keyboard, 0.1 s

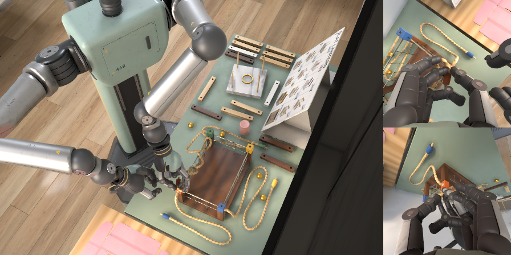R -194 1257 556, 54 82 18, -31 1 95, 23, tips 0 -21 145, 23 24 147, 0 19 147, -23 -21 97. L -124 1300 571, 24 88 -42, -97 21 -13, 2, tips 0 15 146, 23 -20 147, 0 -5 146, -23 22 98. Base. Camera 1442, -5 85 52, 100 6 0

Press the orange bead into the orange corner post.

R> x1 L> z14 thumb 0 1 1 middle 0 -3 1
